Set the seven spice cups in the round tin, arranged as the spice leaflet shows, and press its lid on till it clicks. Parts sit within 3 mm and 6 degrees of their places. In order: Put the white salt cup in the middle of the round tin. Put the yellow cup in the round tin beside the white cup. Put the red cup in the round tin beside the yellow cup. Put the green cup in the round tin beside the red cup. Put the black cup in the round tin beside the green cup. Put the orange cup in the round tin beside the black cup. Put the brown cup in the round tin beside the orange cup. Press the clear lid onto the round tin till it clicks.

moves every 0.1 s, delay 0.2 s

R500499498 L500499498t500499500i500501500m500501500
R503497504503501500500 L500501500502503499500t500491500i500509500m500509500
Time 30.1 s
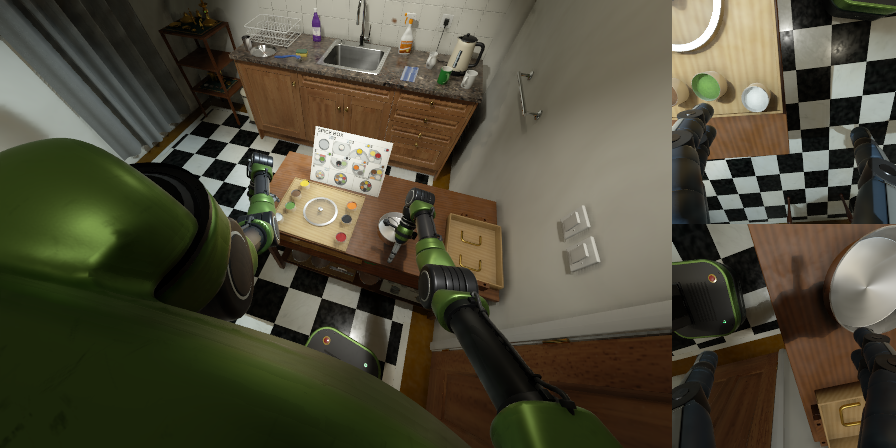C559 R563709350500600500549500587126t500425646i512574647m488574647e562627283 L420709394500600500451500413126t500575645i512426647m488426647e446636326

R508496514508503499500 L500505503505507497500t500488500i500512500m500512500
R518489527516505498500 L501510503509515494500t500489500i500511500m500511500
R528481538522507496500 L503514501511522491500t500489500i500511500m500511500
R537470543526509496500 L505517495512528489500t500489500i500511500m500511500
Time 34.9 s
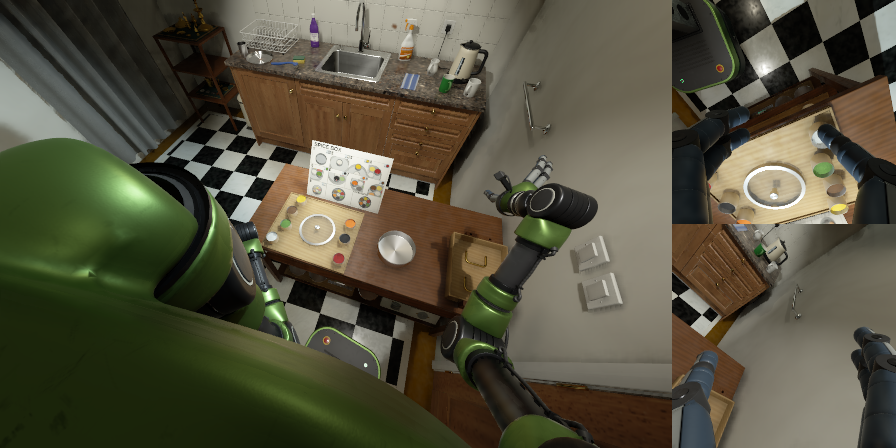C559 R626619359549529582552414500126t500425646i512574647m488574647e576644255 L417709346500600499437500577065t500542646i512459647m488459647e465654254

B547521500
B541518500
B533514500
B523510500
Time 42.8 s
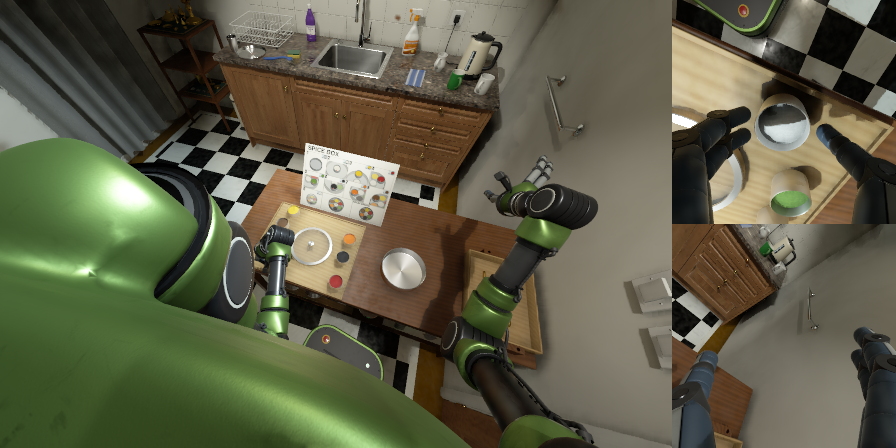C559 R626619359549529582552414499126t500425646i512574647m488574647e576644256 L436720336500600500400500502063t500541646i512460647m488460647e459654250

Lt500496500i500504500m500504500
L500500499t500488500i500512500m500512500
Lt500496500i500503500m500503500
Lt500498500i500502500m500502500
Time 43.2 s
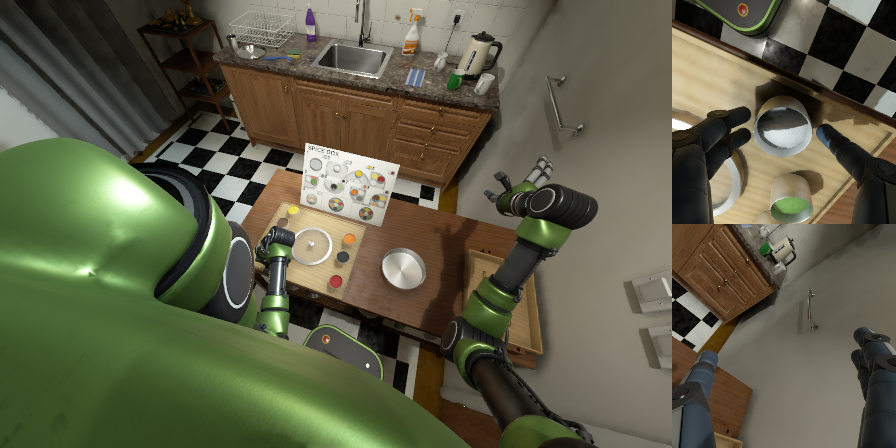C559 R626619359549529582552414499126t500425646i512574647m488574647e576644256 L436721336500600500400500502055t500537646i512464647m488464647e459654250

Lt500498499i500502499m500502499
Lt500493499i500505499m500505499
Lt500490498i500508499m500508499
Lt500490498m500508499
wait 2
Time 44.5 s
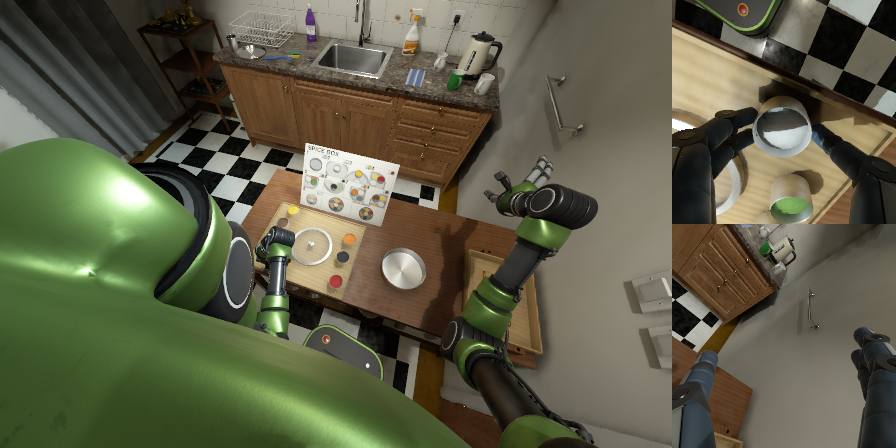C559 R626619359549529582552414499126t500425646i512574647m488574647e576644256 L436721336500600500400500502049t500533645i512467647m488467647e459654250

L500489499
L500479499
L500472499
L500472499
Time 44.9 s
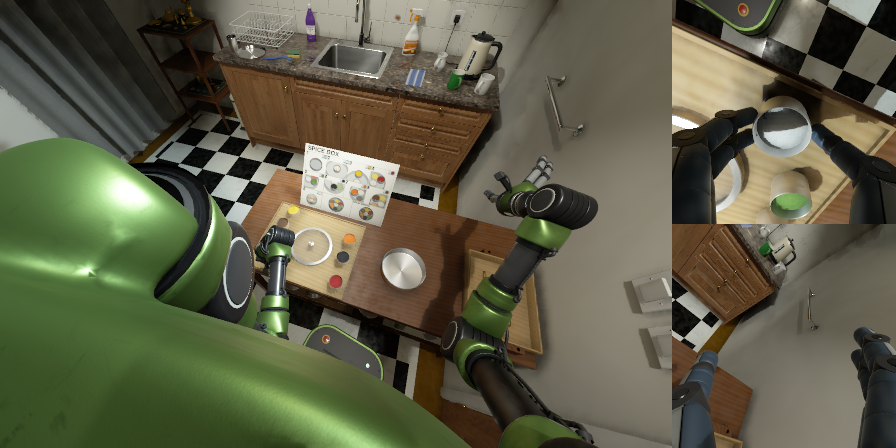C559 R626619359549529582552414499126t500425646i512574647m488574647e576644256 L436718336500600500400500502049t500533645i512467647m488467647e459653250

L500477499
L499486499
hold
hold
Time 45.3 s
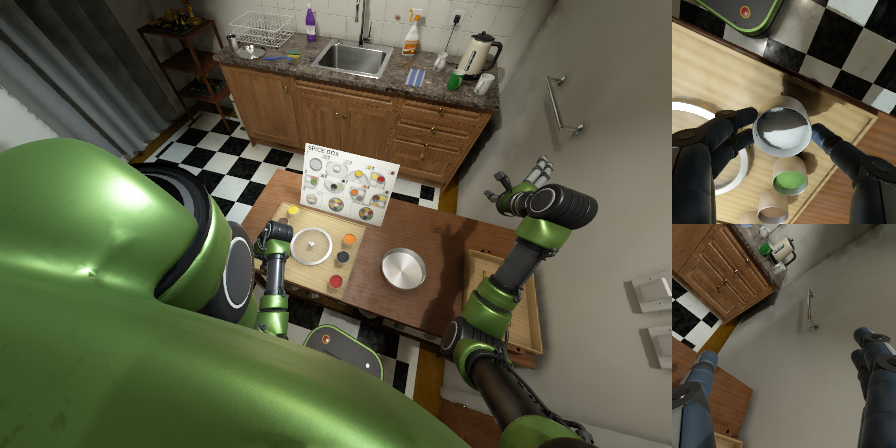C559 R626619359549529582552414499126t500425646i512574647m488574647e576644256 L436711336500600500400500502049t500533645i512467647m488467647e459653249

hold
hold
L505496499500502500500
L512492499500504500500
L527487498500509500500
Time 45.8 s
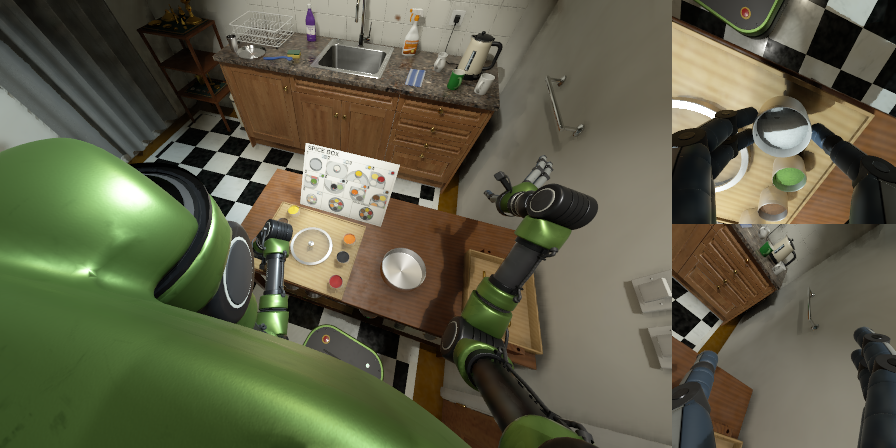C559 R626619359549529582552414499126t500425646i512574647m488574647e576644256 L436710336500600500400500502049t500533645i512467647m488467647e459653249

L541485498500514500500
L558488497500521500500
L571493496500525499500
L580497495500528499500
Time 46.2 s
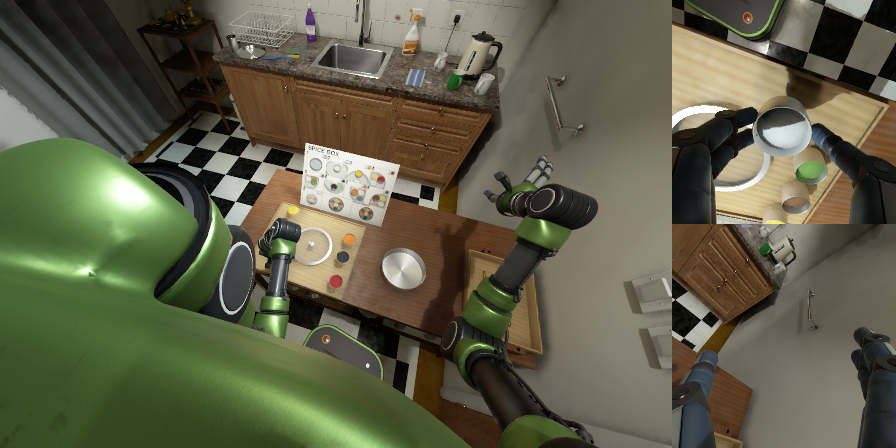C559 R626619359549529582552414499126t500425646i512574647m488574647e576644256 L451705336499600500402499519049t500533645i512467647m488467647e455653247

L584499495500529499500
L585500495500530499500
L586500495499530498500
L586500495499530498500
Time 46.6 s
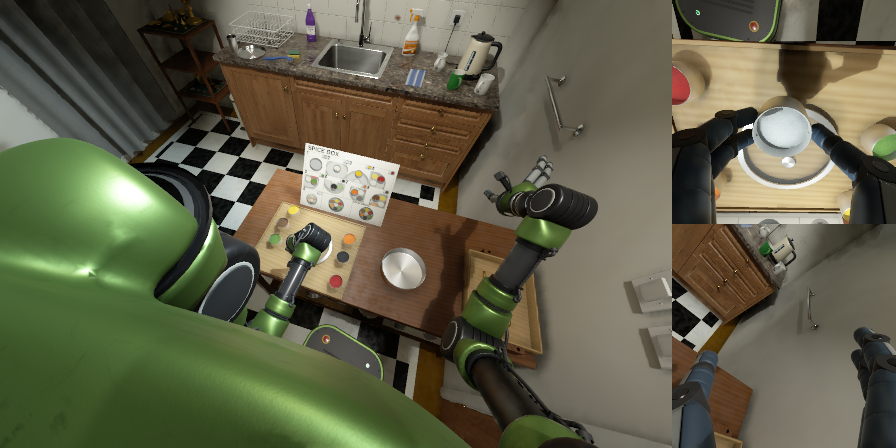C559 R626619359549529582552414499126t500425646i512574647m488574647e576644256 L477705335499600500413499550049t500533645i512467647m488467647e447653252

L586500495499530498500
L586500495499530499500
L586500495499531499500
L586500495499531499500
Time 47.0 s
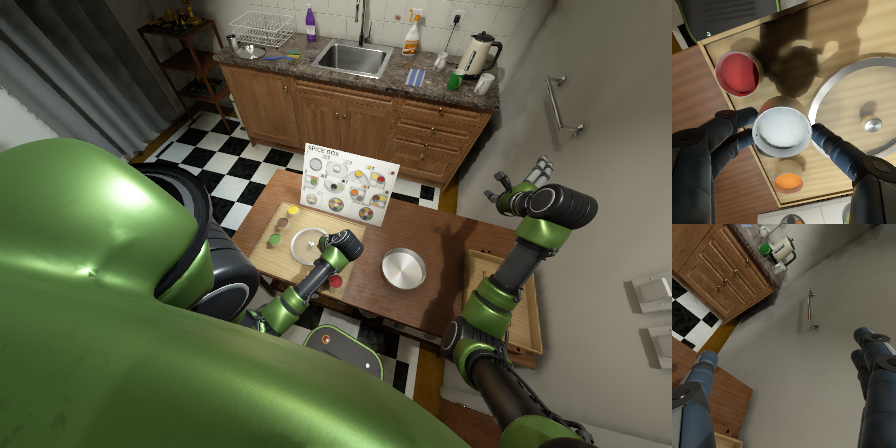C559 R626619359549529582552414499126t500425646i512574647m488574647e576644256 L502705334499600500431499573049t500533645i512467647m488467647e450655263

L586499495500530499500
L586499496500530499500
L585499496500530499500
L583500496499530499500
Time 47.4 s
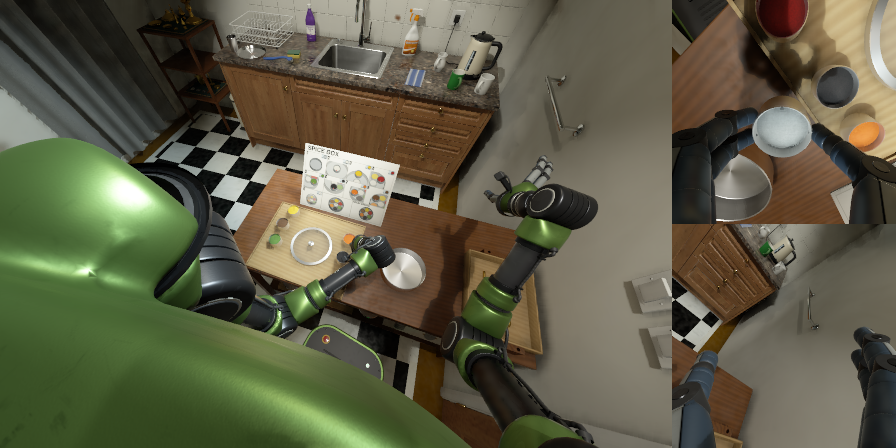C559 R626619359549529582552414499126t500425646i512574647m488574647e576644256 L529706332499600500459500591049t500533645i512467647m488467647e463656273

L580502496499528499500
L572505496499525498500
L563508497500522498500
L547509498500517498500
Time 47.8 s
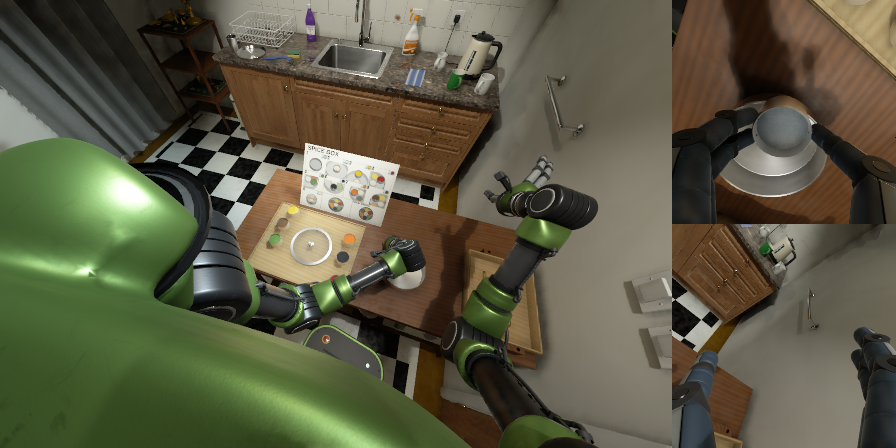C559 R626619359549529582552414499126t500425646i512574647m488574647e576644256 L555707331498600499490501599049t500533645i512467647m488467647e479653279

L532507499500512499500
L517504499
hold
hold
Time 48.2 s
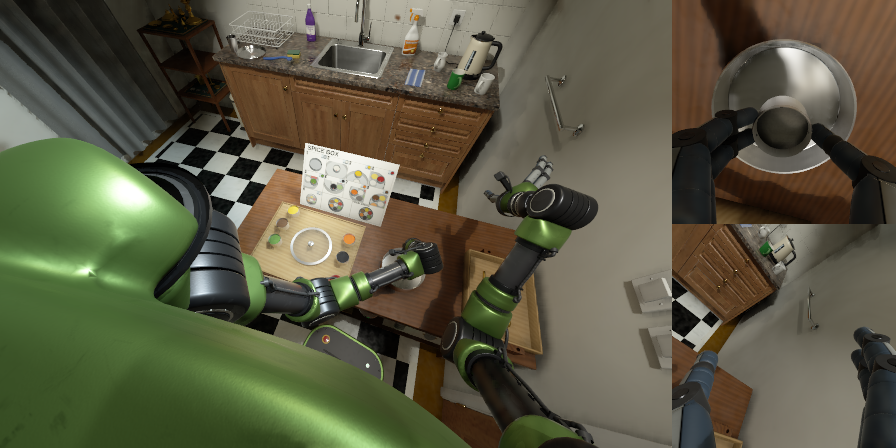C559 R626619359549529582552414499126t500425646i512574647m488574647e575644256 L569709331499600499506501600049t500533645i512467647m488467647e487650282

hold
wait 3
L498499500
hold
hold
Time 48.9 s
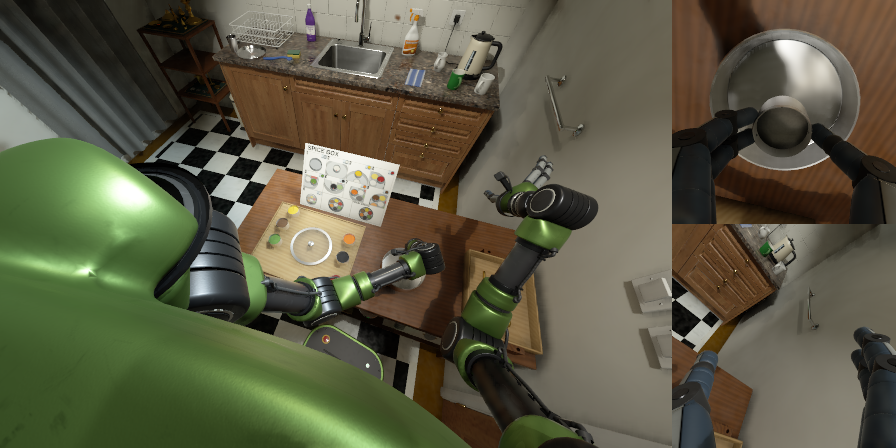C559 R626619359549529582552414499126t500425646i512574647m488574647e575644256 L569709331499600499507501600049t500533645i512467647m488467647e487650282

L499499500t500492499i500508498
hold
hold
L499506500
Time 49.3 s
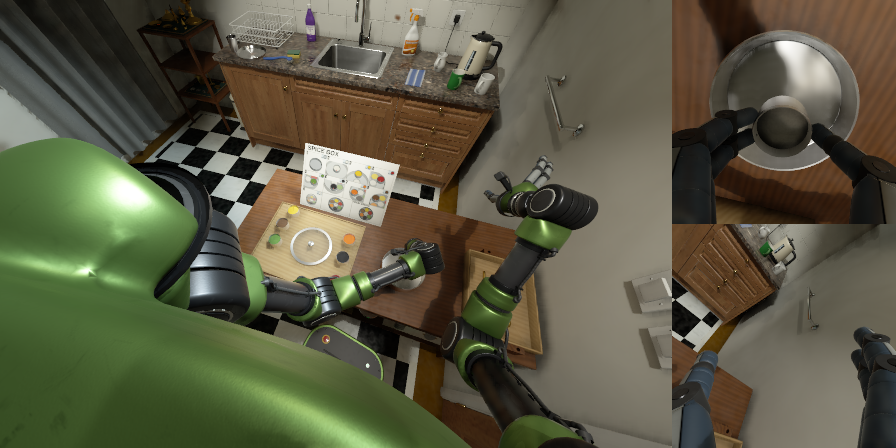C559 R626619359549529582552414499126t500425646i512574647m488574647e576644256 L569709331499600499507501600049t500533645i512468646m488467647e487650282

L499514500500501500500
L499523499
L499529499
L499528499
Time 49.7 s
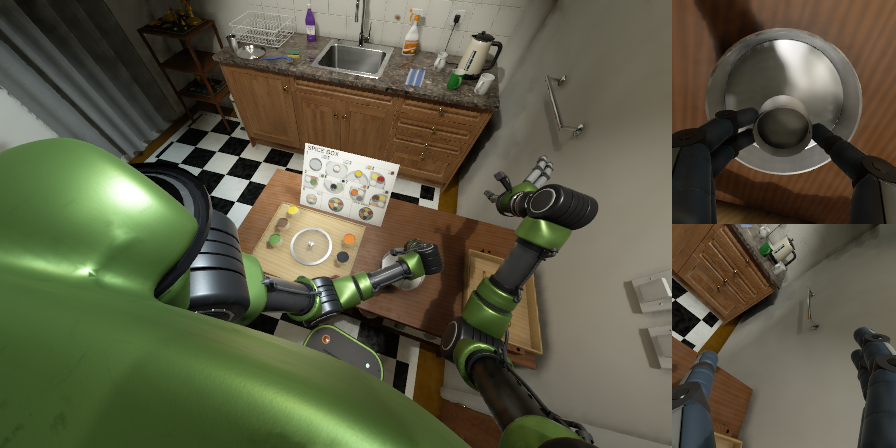C559 R626619359549529582552414499126t500425646i512574647m488574647e576644256 L569714331499600499507501600049t500533645i512468646m488467647e488650282

L499524499
L499515500
hold
hold
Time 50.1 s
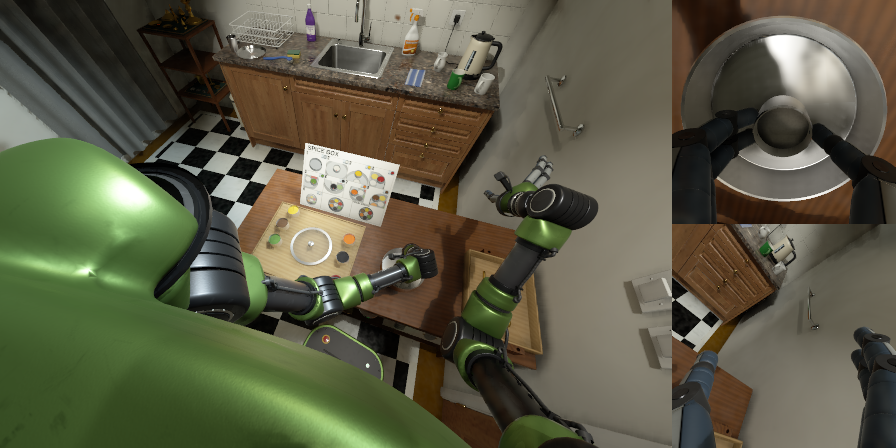C559 R626619359549529582552414499126t500425646i512574647m488574647e575644256 L569722331499600499507501600049t500533645i512468646m488467647e489649282

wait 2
Lt500496499i500503499m500504499
Lt500501500i500501500m500501500
Lt500502500i500499500m500498500
Lt500503500i500497500m500497500
Lt500503500i500497500m500496500
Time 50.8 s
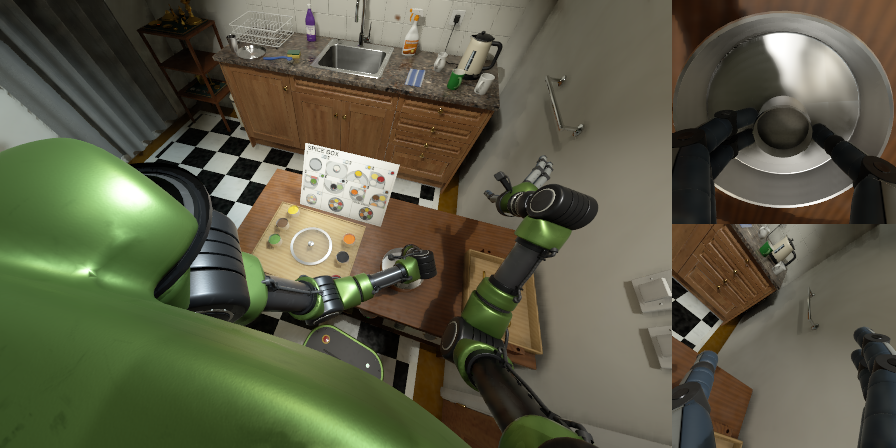C559 R626619359549529582552414499126t500425646i512574647m488574647e576644256 L569722331499600499507501600053t500536645i512466646m488465647e489649283

L499499499t500502500m500498500
L499499499i500498500
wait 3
L499493500
L499485500t500503500i500497500m500497500
L497471501
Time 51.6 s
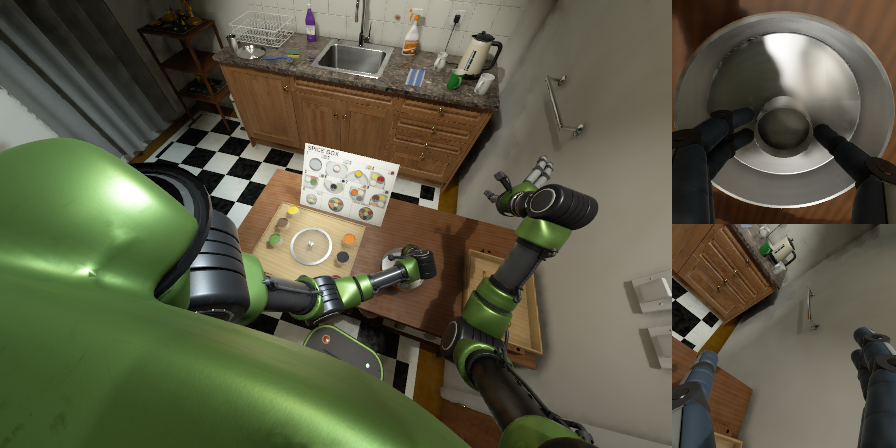C559 R626619359549529582552414499126t500425646i512574647m488574647e576644256 L569722331499600499507501600057t500538645i512464646m488463647e489649283

L491462504500499499500
L473466515500497499500
L453477527500494498500
L436489538500492498500
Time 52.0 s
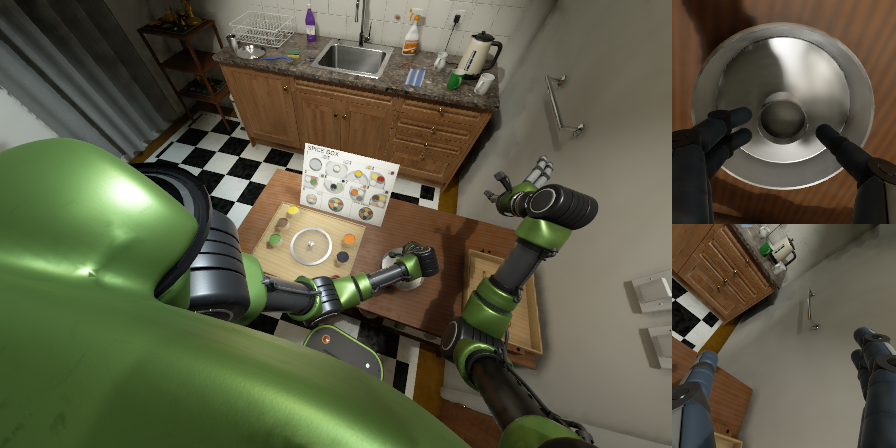C559 R626619359549529582552414499126t500425646i512574647m488574647e575644256 L566712333500600499507501600062t500540645i512461646m488461647e485651282

L428496542500491498500
L425499544501490498500
L425499544501490498500
L424499545501490498500
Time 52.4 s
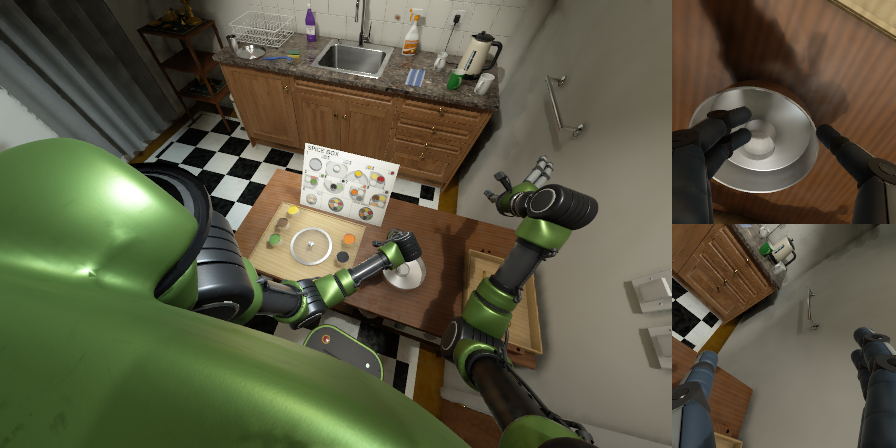C559 R626619359549529582552414499126t500425646i512574647m488574647e576644256 L545709346503600499497501600062t500540645i512461646m488461647e472654280

L424499545501490498500
L424500545501490498500
L424500544501490498500
L425500544501490498500
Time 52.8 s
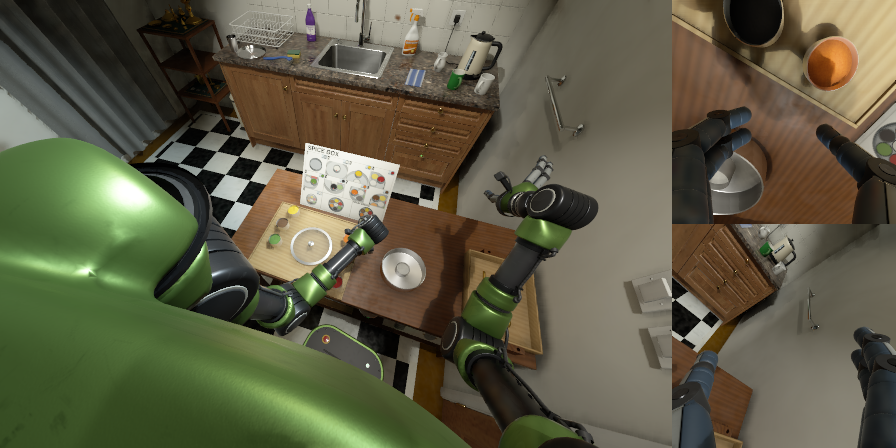C559 R626619359549529582552414499126t500425646i512574647m488574647e576644256 L521709361506600500486501599062t500540645i512461646m488461647e464655277

L425499544501490498500
L425499545502490498500
L424499545502490499500
L424499545502490499500
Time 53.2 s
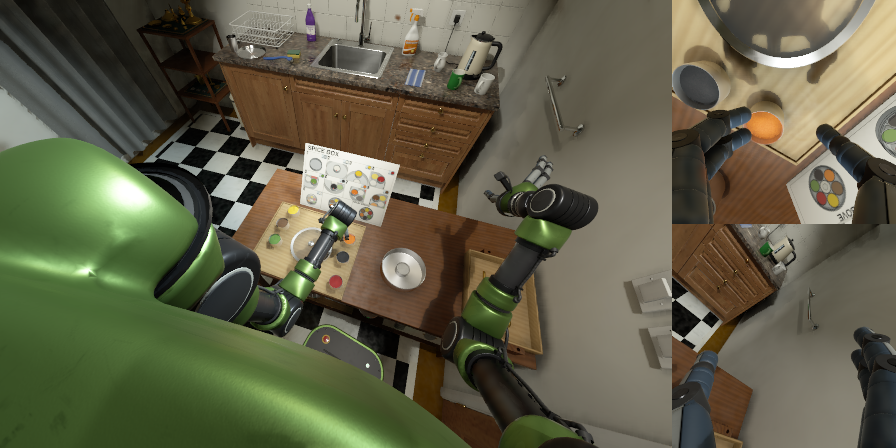C559 R626619359549529582552414499126t500425646i512574647m488574647e576644256 L497709375509600501475501597062t500540645i512461646m488461647e461655278

L424500545502490499500
L425502545502490498500
L427505543502491498500
L433507540501491499500
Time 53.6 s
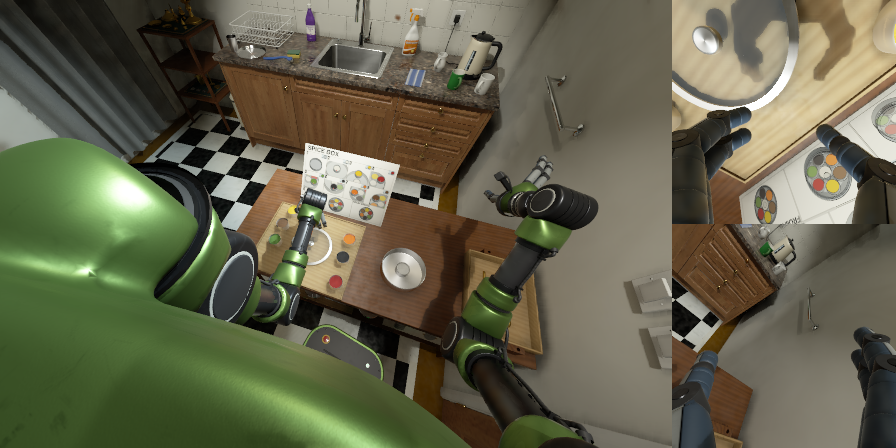C559 R626619359549529582552414499126t500425646i512574647m488574647e576644256 L472710390511599503464501593062t500540645i512461646m488461647e460654286

L441508534501492499500
L456507526
L470505517501496500500
L484502509
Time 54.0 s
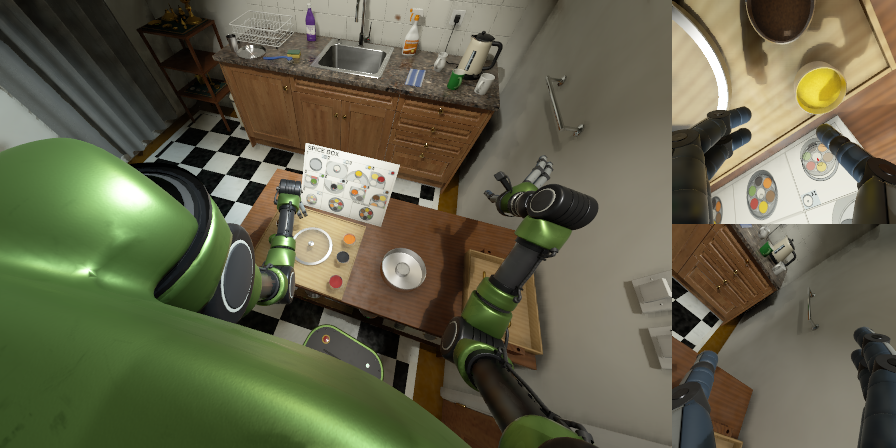C559 R626619359549529582552414499126t500425646i512574647m488574647e576644256 L454712401513599505457501590062t500540645i512461646m488461647e456652297

hold
L498499500
hold
hold
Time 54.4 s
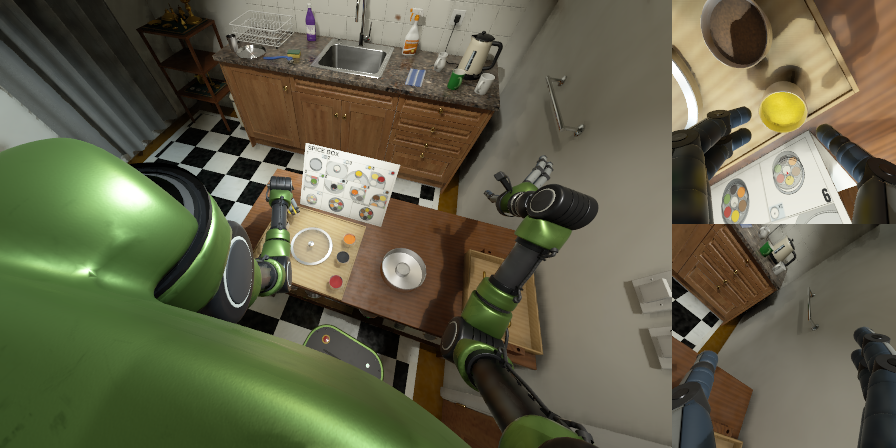C559 R626619359549529582552414499126t500425646i512574647m488574647e576644256 L448713405512599506454500589062t500540645i512461646m488461647e455651300

hold
hold
L501499498
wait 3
L500502498
